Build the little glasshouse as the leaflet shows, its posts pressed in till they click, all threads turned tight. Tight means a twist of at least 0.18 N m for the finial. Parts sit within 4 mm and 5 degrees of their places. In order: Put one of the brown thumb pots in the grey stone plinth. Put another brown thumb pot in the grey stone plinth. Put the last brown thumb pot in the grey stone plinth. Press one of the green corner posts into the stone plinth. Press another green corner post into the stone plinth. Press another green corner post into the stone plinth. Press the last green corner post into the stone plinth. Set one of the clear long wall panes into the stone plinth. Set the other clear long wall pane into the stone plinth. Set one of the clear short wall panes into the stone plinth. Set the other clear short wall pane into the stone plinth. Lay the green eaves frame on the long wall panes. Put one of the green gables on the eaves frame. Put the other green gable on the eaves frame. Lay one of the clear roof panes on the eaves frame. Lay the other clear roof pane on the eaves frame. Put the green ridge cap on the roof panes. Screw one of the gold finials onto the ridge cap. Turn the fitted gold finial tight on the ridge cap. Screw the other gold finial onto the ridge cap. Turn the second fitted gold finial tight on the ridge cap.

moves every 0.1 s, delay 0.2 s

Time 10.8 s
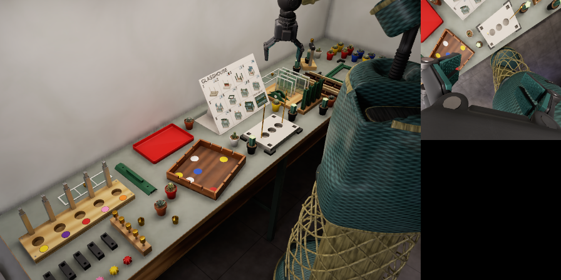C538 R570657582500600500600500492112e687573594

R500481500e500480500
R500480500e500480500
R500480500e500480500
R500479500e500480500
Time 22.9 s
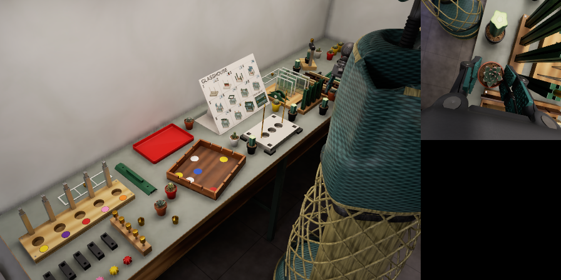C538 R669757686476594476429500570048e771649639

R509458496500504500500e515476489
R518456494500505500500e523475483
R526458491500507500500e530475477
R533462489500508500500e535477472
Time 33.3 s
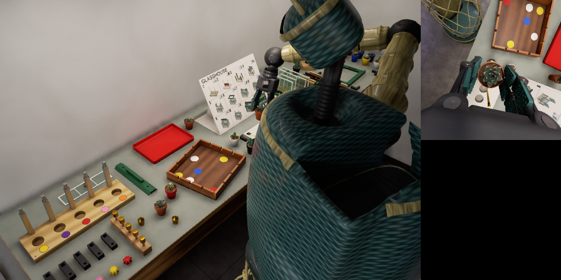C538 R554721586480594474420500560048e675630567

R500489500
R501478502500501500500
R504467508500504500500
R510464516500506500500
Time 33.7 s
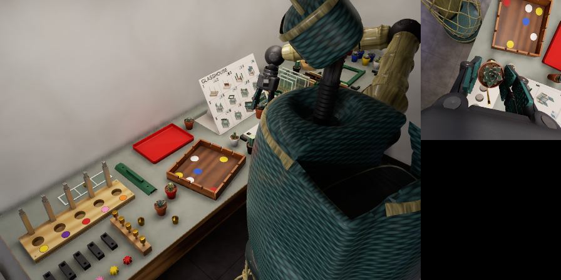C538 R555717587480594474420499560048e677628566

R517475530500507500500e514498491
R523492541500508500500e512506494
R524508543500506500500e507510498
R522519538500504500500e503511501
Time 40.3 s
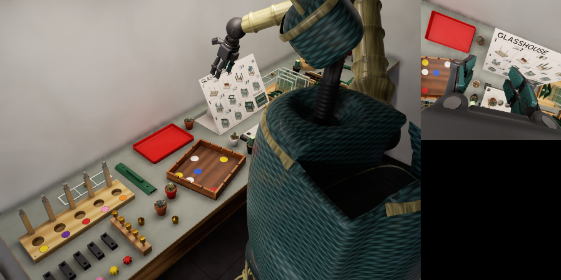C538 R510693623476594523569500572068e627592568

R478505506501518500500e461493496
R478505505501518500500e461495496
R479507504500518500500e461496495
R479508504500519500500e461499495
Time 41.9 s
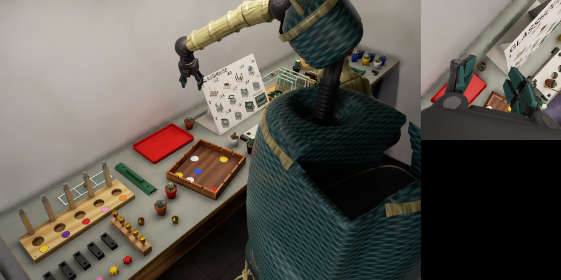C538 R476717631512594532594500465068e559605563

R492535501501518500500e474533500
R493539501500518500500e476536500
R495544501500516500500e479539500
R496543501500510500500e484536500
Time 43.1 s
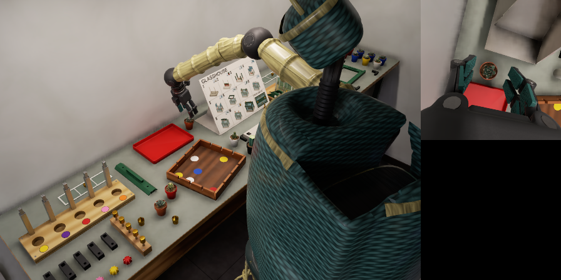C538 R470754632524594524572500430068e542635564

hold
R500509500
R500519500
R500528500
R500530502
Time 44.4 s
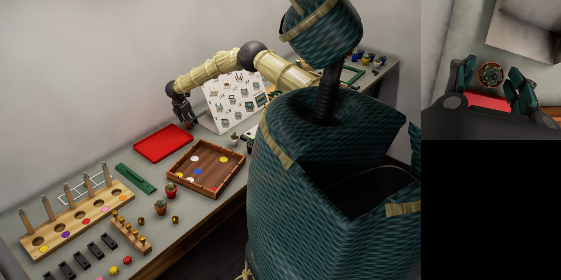C538 R470770633524594524572500430068e539648563

hold
R499499499
R500494499
R500487500
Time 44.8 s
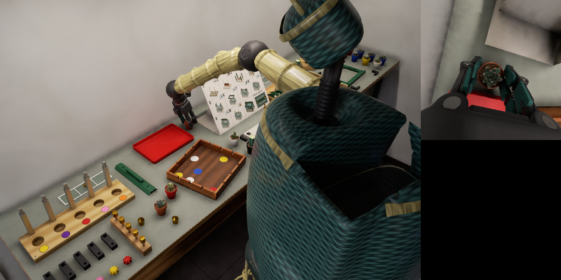C538 R470770633523594524572500430048e540648564

R500480500
R500477499
R500480500e504486501
R500486500e504492502
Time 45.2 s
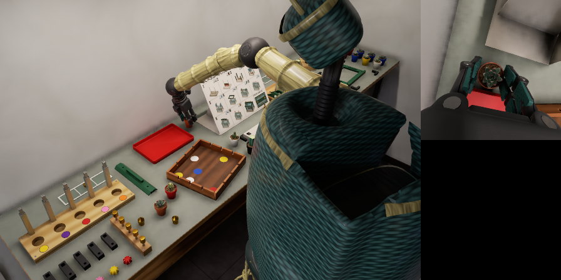C538 R470764633523594524572501430048e541641564

R500493500
hold
hold
R500489500
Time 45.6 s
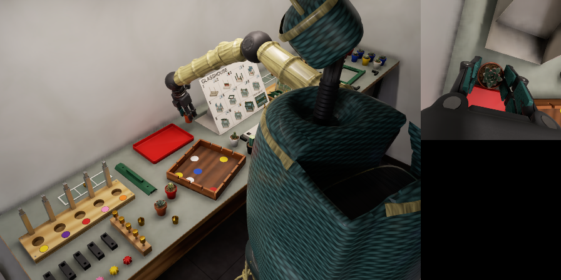C538 R470759633523594524572500430048e542639564

R500477500
R500463500
R500454499e509469498
R500447500e511466498
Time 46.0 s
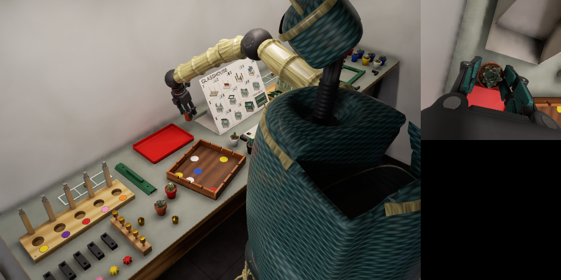C538 R470754633523594525572500430048e543635564

R500446500e509467496
R500445500e509468495
R500445499e510469494
R502445500e511469494
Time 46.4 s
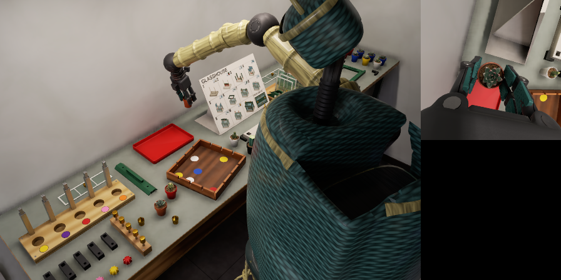C538 R470730633523594525572501430048e548617562

R506447500e513469494
R518454499e522466496
R533463498500499500500e532463498
R546477498e540465501
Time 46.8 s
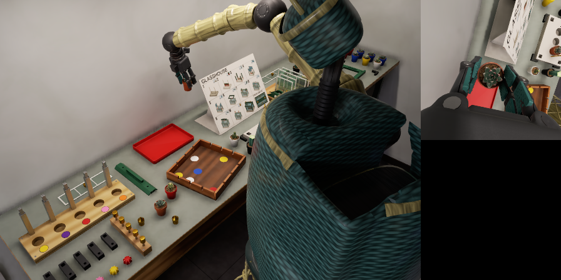C538 R472706633523594525572501430048e555602559

R552490497499499500500e543471503
R554498497499498499500e544475503
R554500497499497499500e544478502
R554500497499497500500e544480501
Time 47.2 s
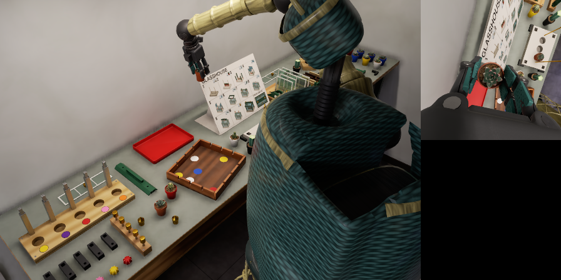C538 R493698631522594525573501432048e573588560

R554500497500498500500e544482499
R555500497500498500500e544484499
R554500497499497500500e545486498
R553500497499497499500e544488497
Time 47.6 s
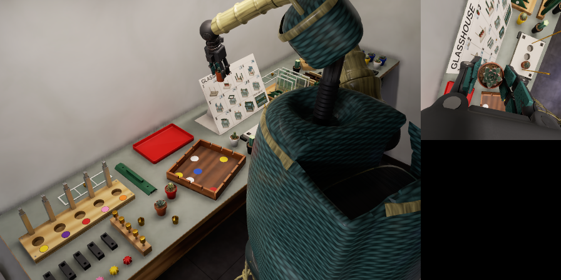C538 R517698630521594526576501435048e593580559

R553502497499497499500e543490496
R553505497500497500500e543492496
R553509497500497500500e542496496
R551515497499496499500e539500497
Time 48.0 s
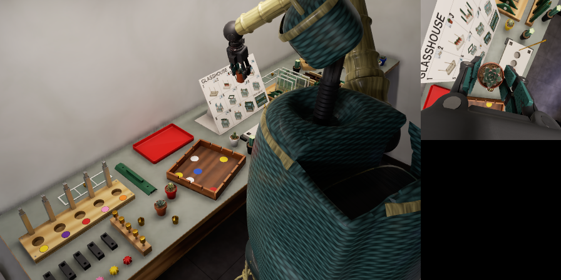C538 R540699629520594526579500439048e613575558

R549520497499496500500e536503499
R546526497500497500500e530506501
R542531497500498499500e525510504
R536538497500498499500
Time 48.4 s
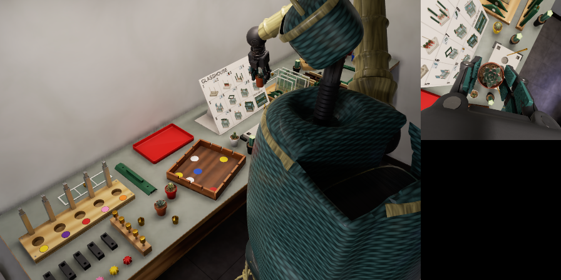C538 R563707628518595527583501444048e629576557

R531543498500497500500
R525547499500497500500e505520514
R519549499500498500500e501525517
R514551499500498500500e493526518
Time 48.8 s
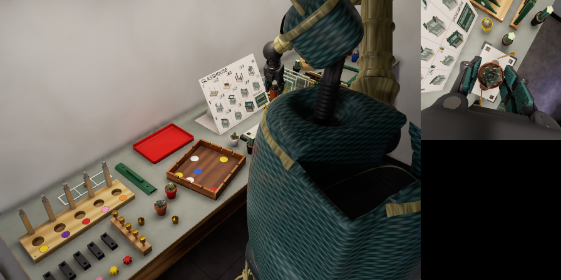C538 R577722627517595527585500447048e634581560

R509551499500498500500e488527518
R505545499e486526517
R502538499e487523514
R501528499e490518511
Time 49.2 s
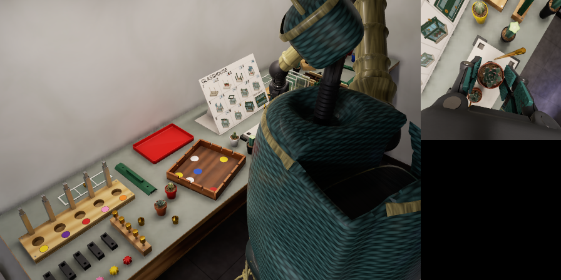C538 R584747627516595527586500449048e630596570

R500520498e493514508
R499510499
hold
hold
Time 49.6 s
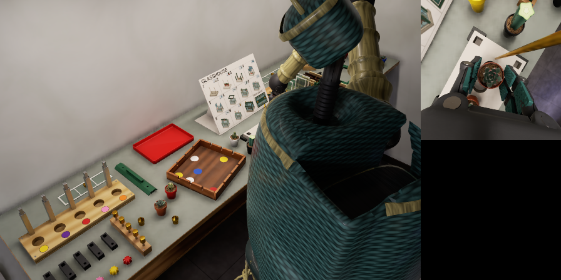C538 R585759626516595527586500449048e626602573

hold
R503503502501500500500
R506508505502500500500
R504511504
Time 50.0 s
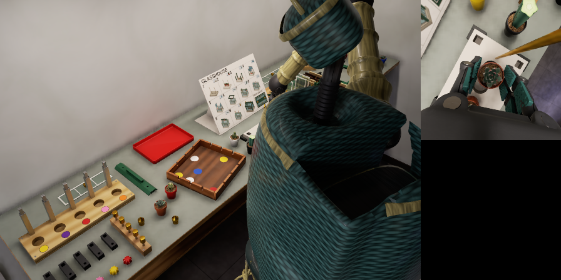C538 R585759627516595528586500449048e626602574

R501513501
R500513499
R500512499
R500509499
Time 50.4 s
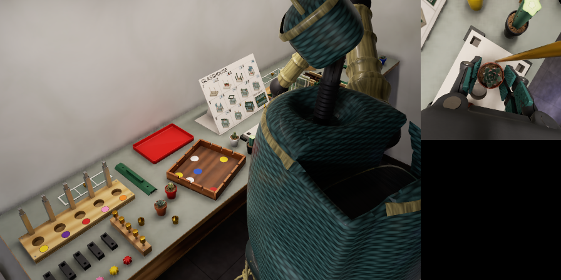C538 R586765628516594529586501449048e624606575

R500505500500500500512
hold
hold
hold
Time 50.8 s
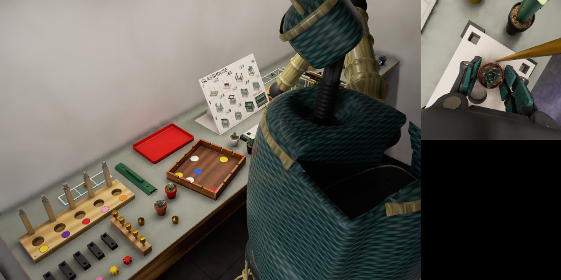C538 R586768628516594529586501450053e623608576

hold
hold
R500490500
R499479500500500500508e508486493
R499466499e512477488
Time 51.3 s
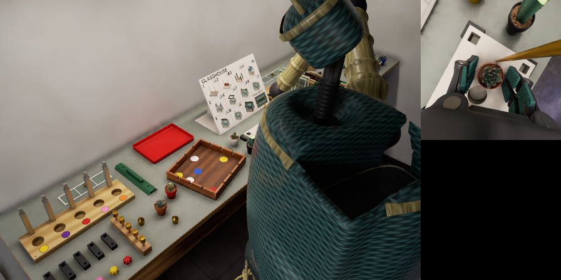C538 R586768628516594529586501450060e623608576

R500457498e514471485
R500450499e517466481
R499448500e519468480
R499448500500500499500e520470479
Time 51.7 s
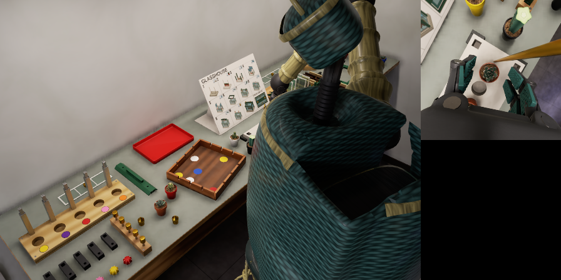C538 R586752628516594529586501450068e630595569

R500449500e519473479
R500456499e517477481
R499463500e513482484
R499472501e510487488
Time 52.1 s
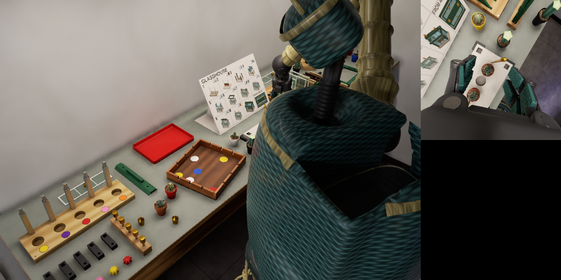C538 R586729628516594530586501450068e638583560

R499480500
R500490500
hold
hold
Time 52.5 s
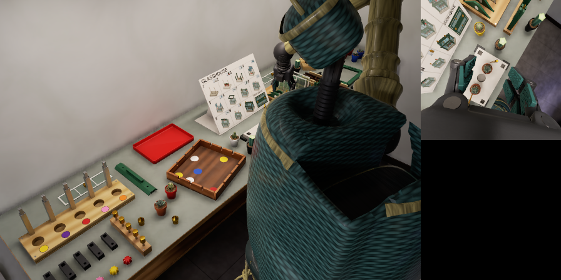C538 R586718628517594530586501450068e642578556

hold
hold
R499499499
R498499498499498500500
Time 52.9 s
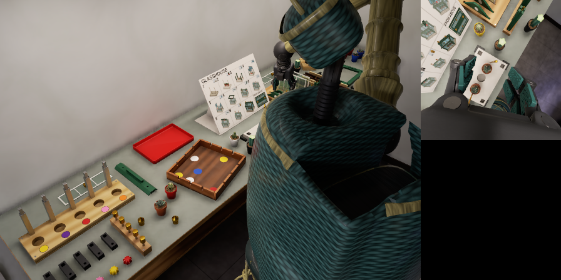C538 R586718628517594529586500450068e641579556

R496500497498496500500e507505501
R494500495497493499500e511508503
R493500494496490498500e513510504
R491500492495488499500e516513504
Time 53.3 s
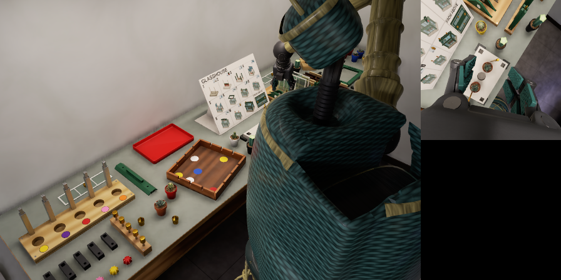C538 R585718627516595528588499453068e643579556

R490499490493486499500e519516504
R489497490493483499500e522518505
R489495490493481499500e524520505
R490493489492480499500e525522504
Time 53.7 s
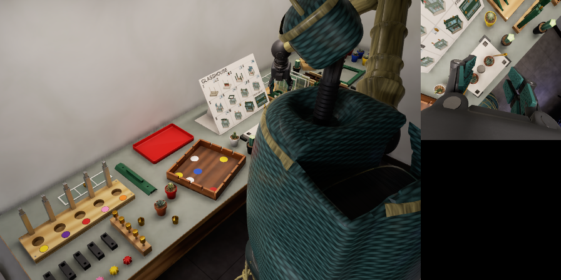C538 R581718623512597522597493476068e652587559

R491491489492479500500e526523502
R493489490493479501500e527523501
R496487490493479501500e527523500
R498486491493479501500e526523499
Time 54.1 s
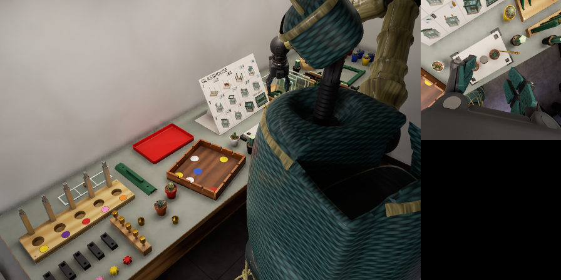C538 R577714619507599514599492508068e663596560

R500487492494480501500e524523499
R501486493495481502500e522520498
R502486494496483502500e520517497
R503488495497486502500e516515497
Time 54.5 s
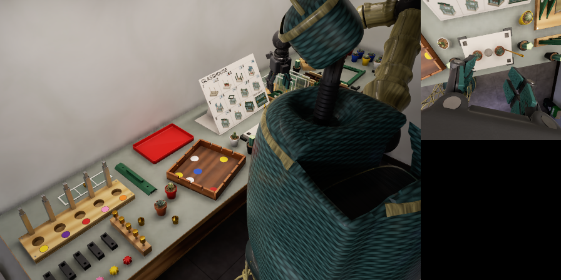C538 R577708615502600506592496539068e674605559

R503490496497489501500e513512497
R502492497498491501500e509509498
R501495498499494501500e507506498
hold
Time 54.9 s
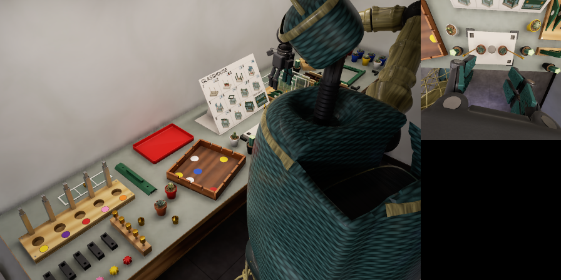C538 R578703614499600502583499555068e680611557

R500499499
hold
hold
R499507499
R500514499
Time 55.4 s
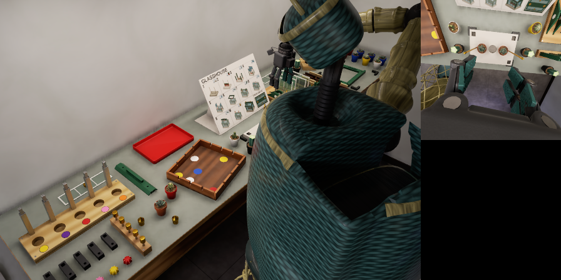C538 R578703613499600502582500557068e681612557

R500521500
R499523500
R499520500e498509505
R499515499
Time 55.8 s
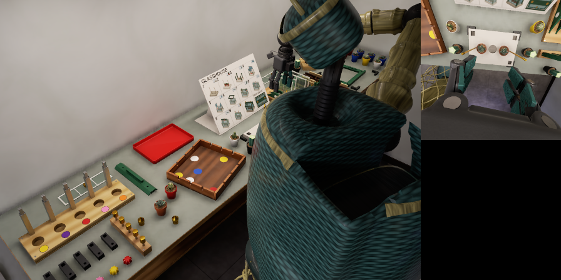C538 R579710613499600502582500557068e679613559

R500508499
hold
hold
B500500501
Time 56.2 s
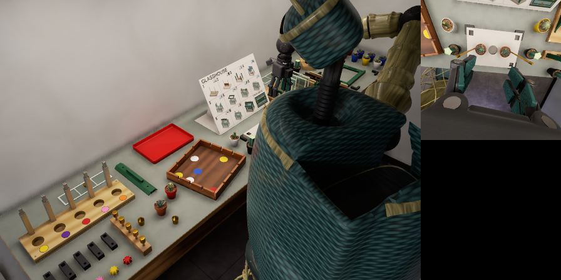C538 R578715613499600502582500557068e679615560

B500500504
B500500510
B501500518
B501500525
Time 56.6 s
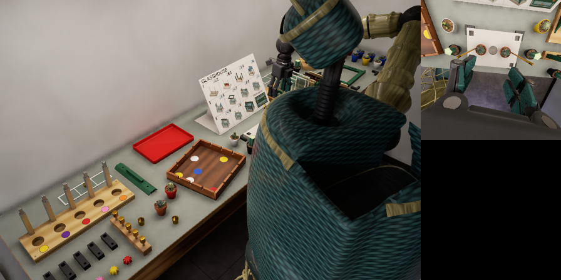C538 R577715613498600502582500558068e677615561

R497500500 B501500532
B501500539
B502500546
B502500552
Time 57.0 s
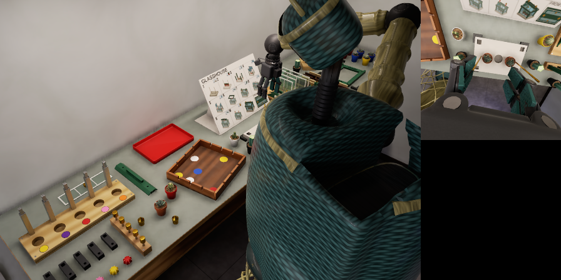C538 R563715614498600502578500563068e667615568

B502500557
R498499499 B502500562
B502500567
R499499499500499500500 B503500571
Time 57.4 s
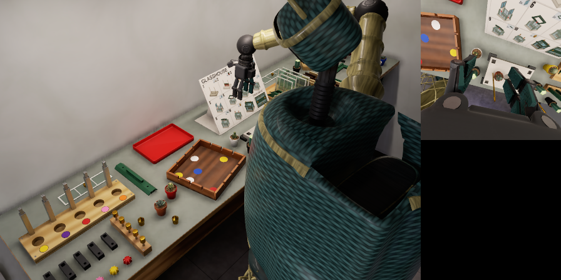C538 R527715610498600501565500576068e633615586

R499500499 B503500575
B503500578
B503500580
B503500582
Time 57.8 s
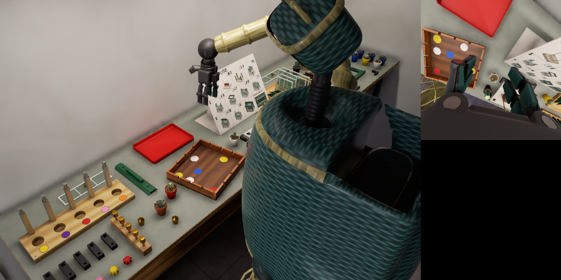C538 R490715599498600501549500587068e604615594

R500499498 B503500583
B503500583
B503500582
B503500582
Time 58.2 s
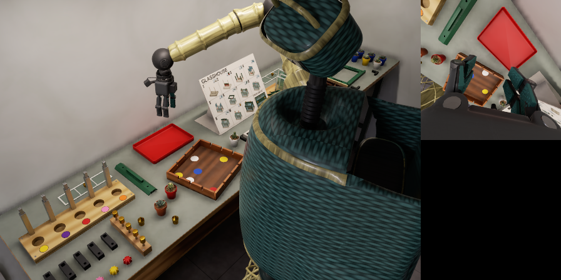C538 R441715570498600500522500597068e545615597

B503500580
B503500578
B503500575
B502500571
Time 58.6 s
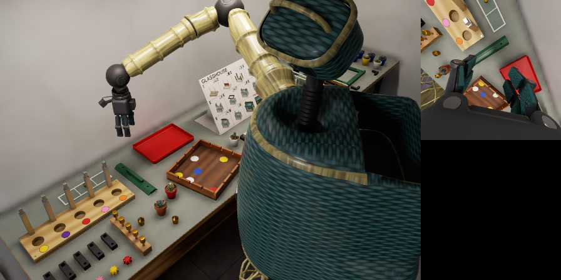C538 R410715539498600500500500600068e511615590

B502500567
B503500562
B503500557
B502500552
